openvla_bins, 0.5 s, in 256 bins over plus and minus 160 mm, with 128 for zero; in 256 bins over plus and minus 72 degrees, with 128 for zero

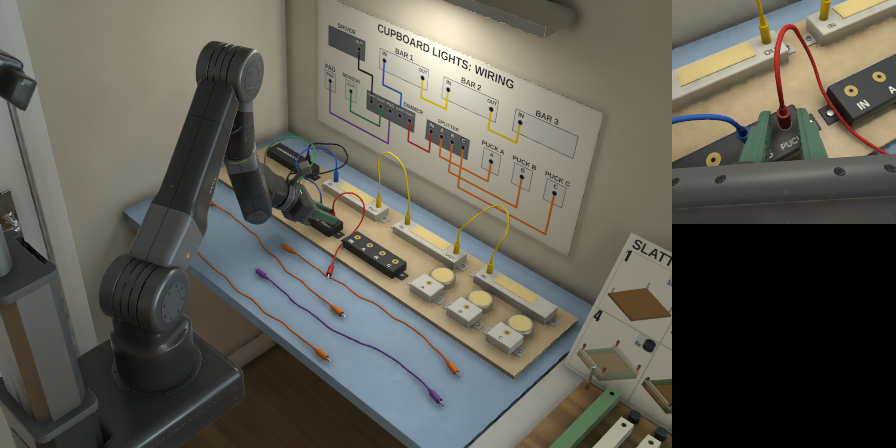R -16 -20 1942, 74 32 60, 35 58 -74, 24. Camera 1233, 1 -79 -61

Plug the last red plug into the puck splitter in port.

85 120 99 114 127 120 55
